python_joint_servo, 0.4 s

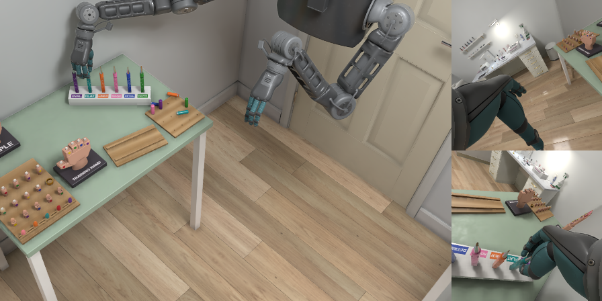R joints 23 51 13 53 62 -74 -53, 498 -687 892, -10 -2 -99, 96 25 -10, 16, tips 15 32 124, 24 62 125, 6 62 126, -10 41 66. L joints 25 -9 -37 120 -16 -115 29, 460 -3 1068, 0 0 -100, -100 0 0, 96, tips 15 12 123, 21 -106 124, 4 -106 125, -13 -107 122. Torso joints 398. Base. Camera 1612 474 2301, -58 -29 -76, -52 85 7
right.servo_j([0.396, 0.882, 0.222, 0.918, 1.085, -1.296, -0.921])
right.gripper.move(0.016)
right.move_thumb(0.015, 0.032, 0.124)
right.move_index(0.024, 0.062, 0.125)
right.move_middle(0.006, 0.062, 0.126)
right.move_ring(-0.010, 0.041, 0.066)
left.servo_j([0.441, -0.159, -0.642, 2.087, -0.274, -2.001, 0.500])
left.gripper.move(0.096)
left.move_thumb(0.015, 0.012, 0.123)
left.move_index(0.021, -0.106, 0.124)
left.move_middle(0.004, -0.106, 0.125)
left.move_ring(-0.013, -0.107, 0.122)
torso.move(0.398)
base.move(0.000, 0.000, 0.000)

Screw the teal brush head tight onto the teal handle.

right.servo_j([0.364, 0.875, 0.236, 0.958, 1.058, -1.268, -0.828])
right.gripper.move(0.006)
right.move_thumb(0.015, 0.036, 0.124)
right.move_index(0.024, 0.058, 0.125)
right.move_middle(0.006, 0.056, 0.126)
right.move_ring(-0.010, 0.040, 0.066)
